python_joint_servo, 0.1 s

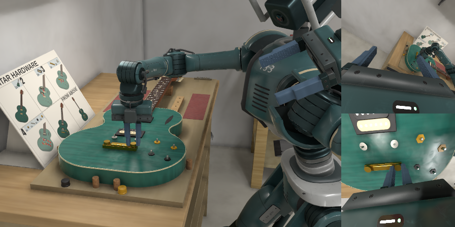R joints 82 12 -77 84 -99 100 162, 473 -2 102, 0 0 -100, -100 3 0, 17. L joints 116 118 -25 138 128 -94 -134, 180 348 411, 89 -7 -46, 5 -97 24, 110. Torso joints 382. Base. Camera 357 994 616, 1 -92 -39, -100 -1 1
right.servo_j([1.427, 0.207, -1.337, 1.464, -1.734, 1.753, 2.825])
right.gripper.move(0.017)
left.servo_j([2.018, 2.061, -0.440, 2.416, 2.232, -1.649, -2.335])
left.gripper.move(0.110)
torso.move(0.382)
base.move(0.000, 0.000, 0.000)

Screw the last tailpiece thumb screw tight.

right.servo_j([1.425, 0.210, -1.334, 1.467, -1.736, 1.756, 2.880])
right.gripper.move(0.010)
left.servo_j([2.017, 2.060, -0.438, 2.417, 2.233, -1.649, -2.334])
